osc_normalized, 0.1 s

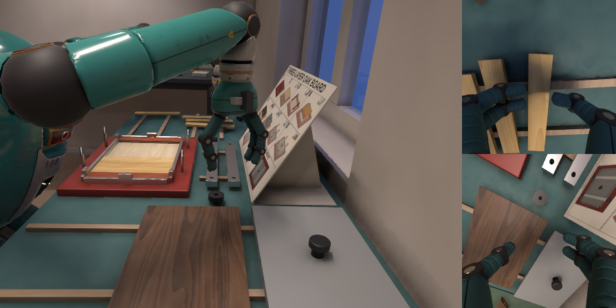R 570 -279 952, 1 -2 -100, 90 43 0, 71, tips 0 -45 145, 12 44 146, -12 44 147. L 601 340 848, 3 1 -100, -19 -98 -1, 33, tips 0 26 130, 12 -25 130, -12 -25 131. Base. Camera 492 -827 1178, 12 92 -36, 99 -12 4

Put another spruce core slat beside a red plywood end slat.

[0.000, 0.000, 0.000, 0.000, 0.000, 0.000, -0.13, 0.000, 0.000, 0.000, 0.000, 0.000, 0.000, 0.000, 0.000, 0.000, -0.001, 0.001, -0.022, 0.000, 0.000, 0.000, 0.48, 0.000, 0.000, 0.000, 0.000, 0.000, 0.000, 0.000, 0.000, 0.000, 0.000, 0.000, 0.000]
